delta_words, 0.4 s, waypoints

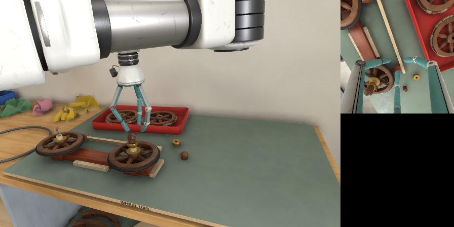R -129 318 677, -1 100 0, 94 1 35, 44, tips 0 -28 200, 24 14 199, -24 14 199. Base. Camera 415, -2 38 92, 100 6 0

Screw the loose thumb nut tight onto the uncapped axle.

R right 129 down 44 away 10 ccw 19 open 1t500500500i500500500m500500500 B500500500
